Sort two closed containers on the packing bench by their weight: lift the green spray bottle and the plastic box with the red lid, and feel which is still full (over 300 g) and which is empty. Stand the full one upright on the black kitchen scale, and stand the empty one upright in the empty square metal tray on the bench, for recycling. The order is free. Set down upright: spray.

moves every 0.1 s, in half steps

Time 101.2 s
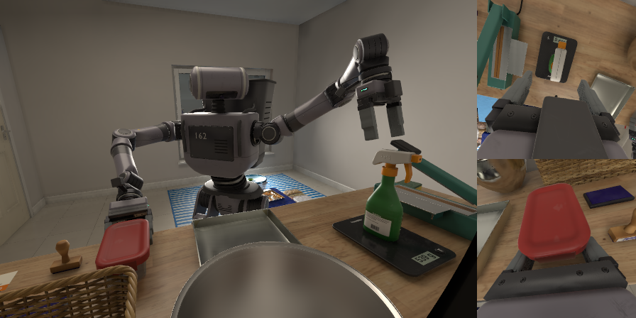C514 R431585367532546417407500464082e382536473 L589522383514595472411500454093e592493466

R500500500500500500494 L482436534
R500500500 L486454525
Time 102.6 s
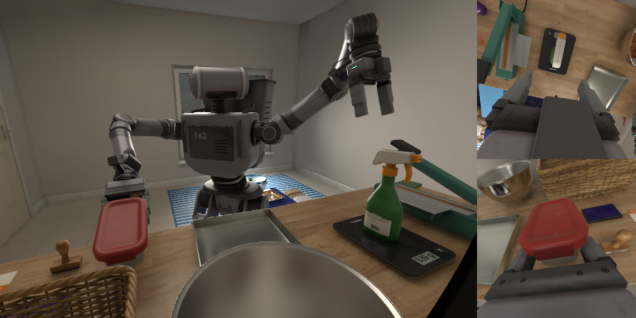C514 R431571367533545417407500464079e383521474 L586508390514595473411500454093e590488469

R518496510500498500500
R537490523
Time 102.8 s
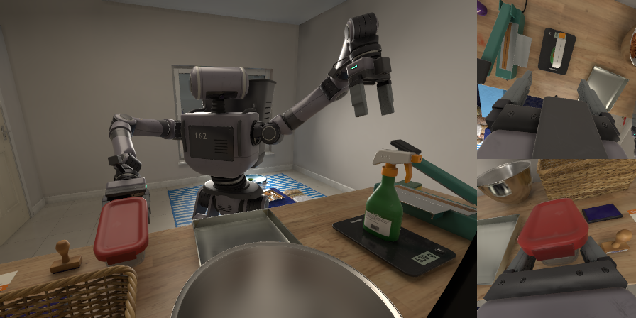C514 R432570368533545417407500463079e383522474 L586508390514595473411500454093e590488469

R560484538500496500500
R576480545500494500500
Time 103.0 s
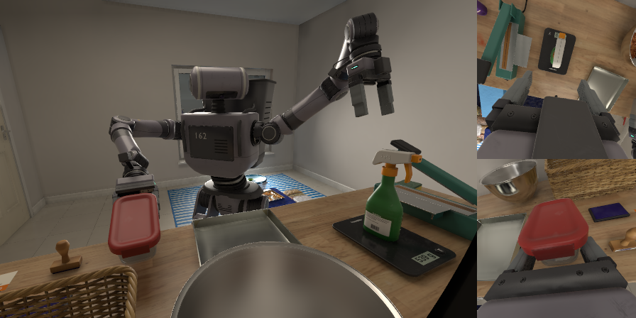C514 R438569372534546418407500462079e381524474 L586508390514595473411500454093e590488469

R590480549500494500500e508506494
R593482546500494500500e517500491
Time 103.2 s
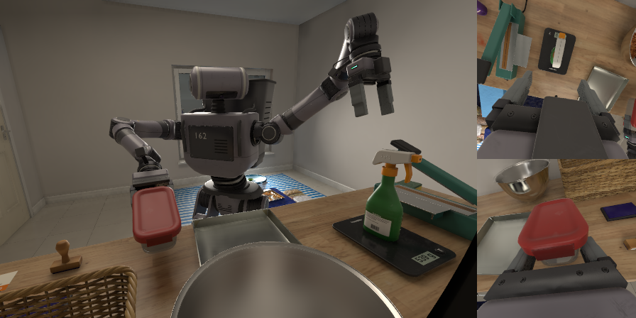C514 R448567377535546418408500460079e382524474 L586508390514595473411500454093e590488469

R600484536498492499500e535502481
R605490527500492500500e549504475
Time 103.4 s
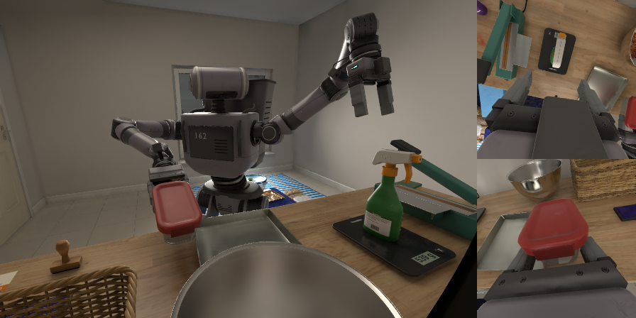C514 R456565381537546419409500459079e385524472 L586508390514595473411500454093e590488469

R606494515500492500500e565506469
R605496504500494500500e573506472
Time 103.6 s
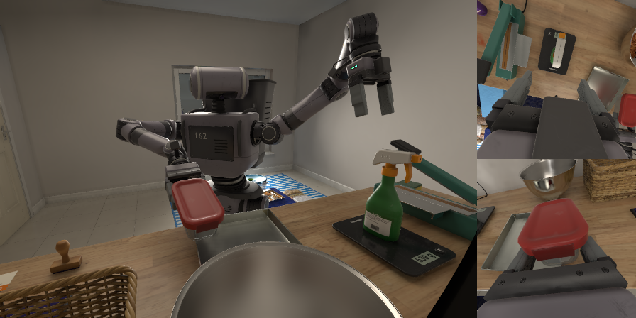C514 R471564383540546420411500455079e392525469 L586508390514595473411500454093e590488469

R603502497500494500500e581508474
R595508495498494499500e579508480
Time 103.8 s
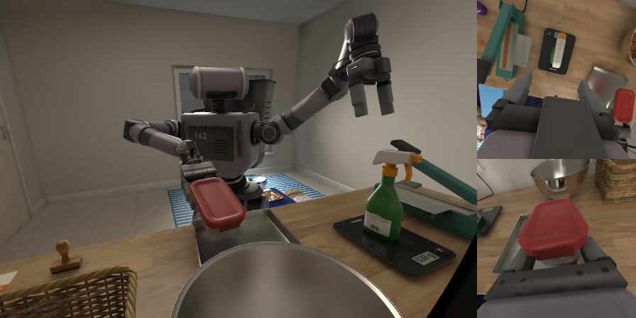C514 R482564383541546421412500453079e401525466 L586508390514595473411500454093e590488469

R568526497499496498500e556520487
R536546498e531536493
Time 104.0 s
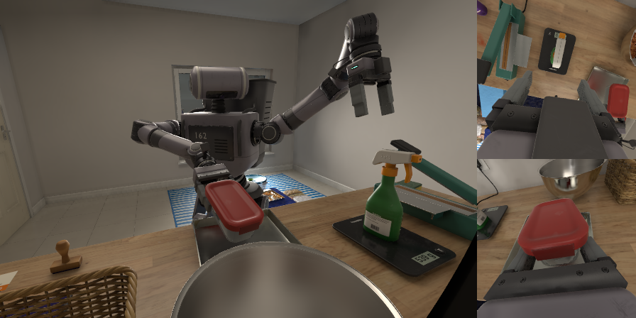C514 R491567382543545422412500452079e408527464 L586509390514595473411500454093e590488469

R511548499500498500500e509542497
R502542501e502534499
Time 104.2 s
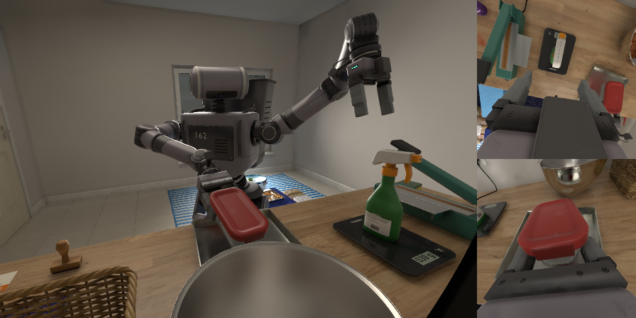C514 R492572382543545422413500451079e410532464 L586508390514595473411500454093e590488469

R498536499
R500532500
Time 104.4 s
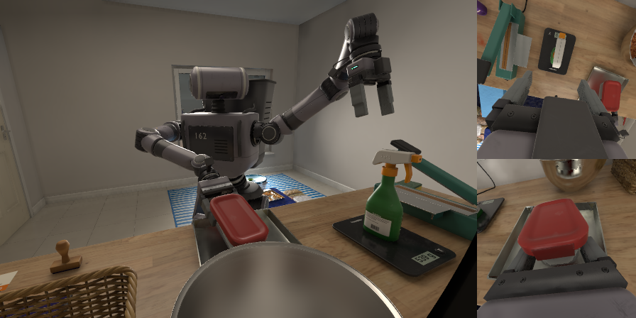C514 R492576382544545422413500451079e410535464 L586509390514595473411500454093e590488469

R500530500
R498532499
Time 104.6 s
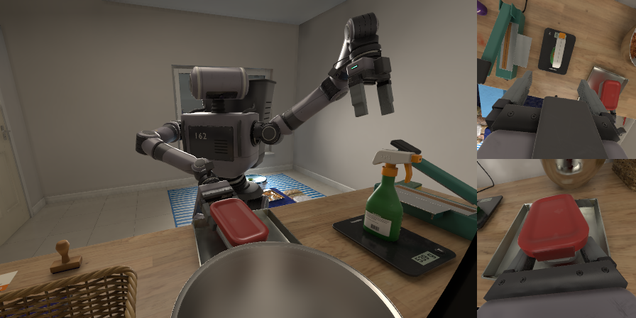C514 R492580382544545422413500451079e410538464 L586508390514595472411500454093e590488469

R500532500
R500526500
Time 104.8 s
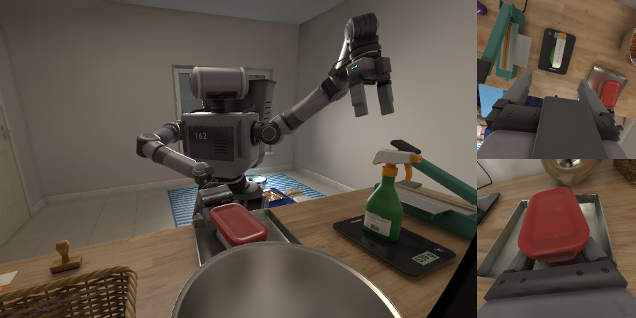C514 R492582382544545422413500451079e410541464 L586508390514595473411500454093e590488469

R499514502
R499506502
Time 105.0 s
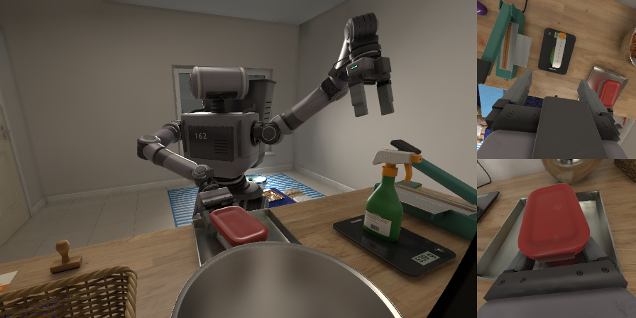C514 R492584382544545422413500451078e410542464 L586508391514595472411500454093e590488469

hold
hold
R500506500502500501515
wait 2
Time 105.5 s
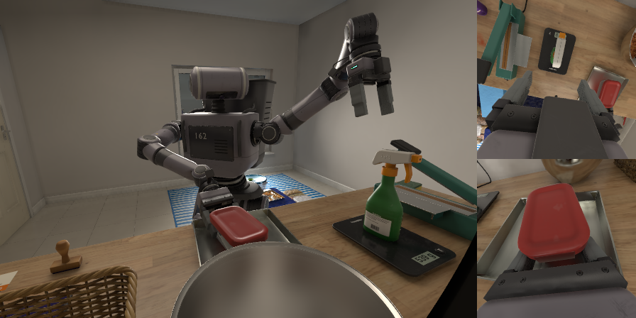C514 R492584382544545422413500451078e410542464 L586508391514595472411500454093e590488469

hold
hold
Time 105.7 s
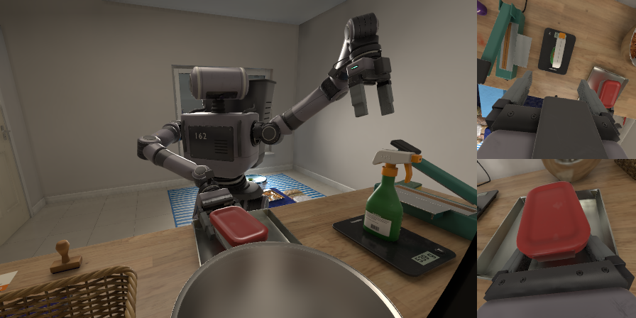C514 R492585382544546422413500451093e410542464 L586509390514595473411500454093e590488469

hold
R496494507
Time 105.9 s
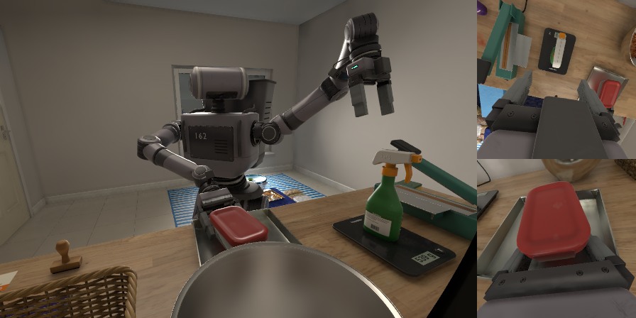C514 R492585382544546422413500451093e410542464 L586508390514595473411500454093e590488469

R490488518e481488501
R483478530e468480503
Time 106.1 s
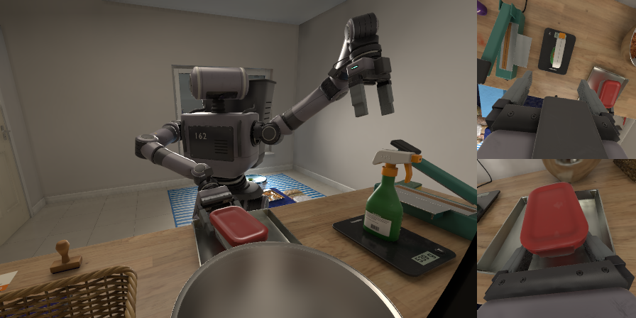C514 R491583385544546422413500451093e408541464 L586508390514595473411500454093e590488469

R476470539e457478506
R472460546e452476509
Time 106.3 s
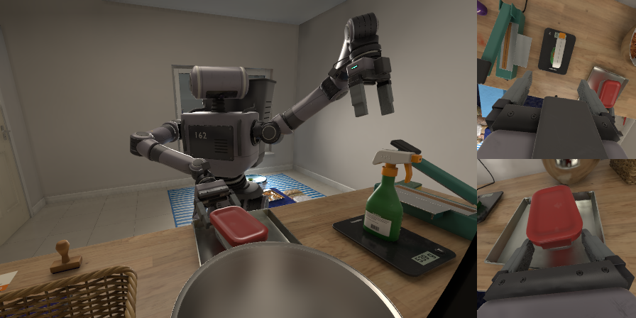C514 R489580388544545422413500451093e403538465 L586508390514595473411500454093e590488469

R470452552e447466511
R470442554e450456514
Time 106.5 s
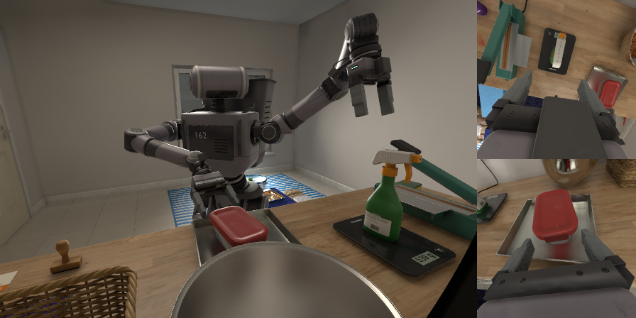C514 R485575394544545422413500451093e398535466 L586508390514595473411500454093e590488469

R470438558e453452517
R473444548
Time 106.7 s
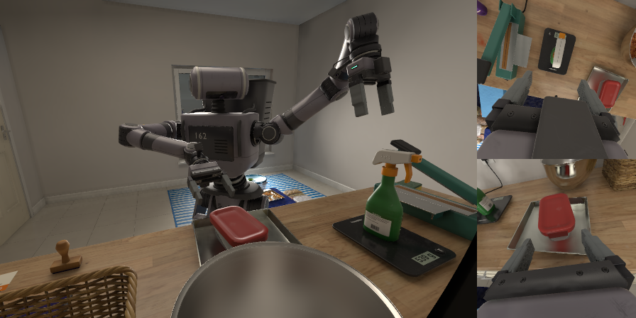C514 R481567401544545422413500451093e392530468 L586508391514595473411500454093e590488469

R482462534
R489476517
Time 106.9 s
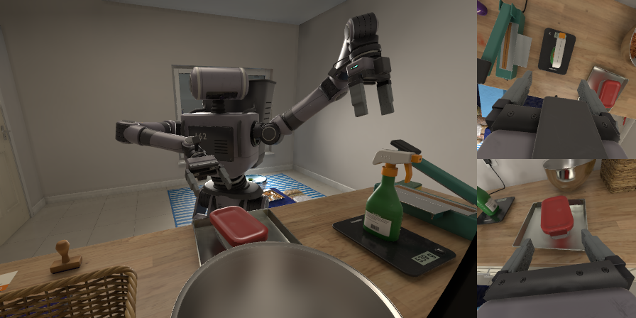C514 R480564404544545422413500451093e389527470 L586508391514595472411500454093e590488469

R496492507
hold
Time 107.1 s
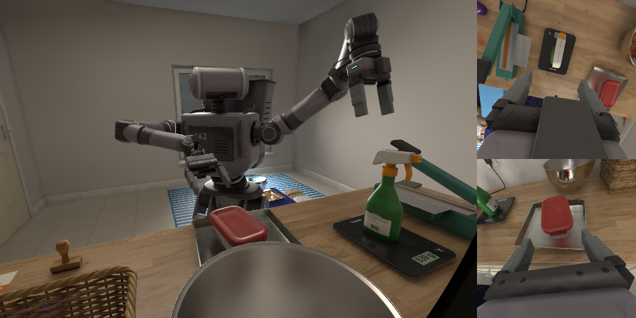C514 R479562405544545422413500451093e388526470 L586508390514595473411500454093e590488469

hold
hold
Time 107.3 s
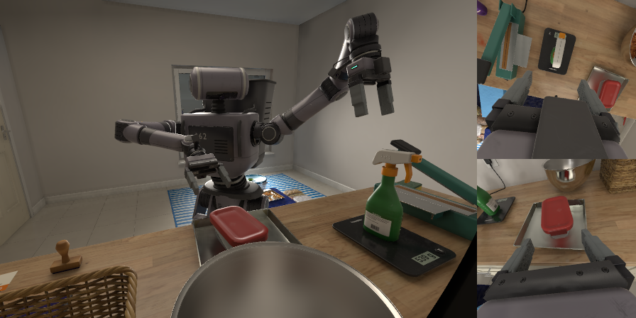C514 R479563405544545422413500451093e388526470 L586508390514595473411500454093e590488469

hold
hold
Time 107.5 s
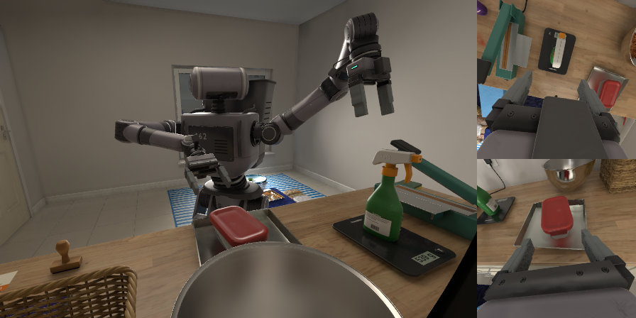C514 R479563405544545422413500451093e388526470 L586508390514595473411500454093e590488469

hold
hold
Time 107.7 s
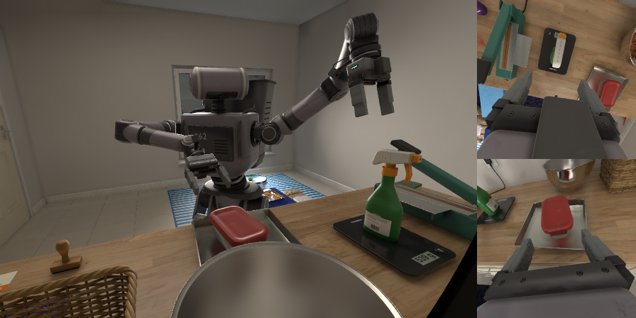C514 R479563405544545422413500451093e388526470 L586508390514595473411500454093e590488469

done
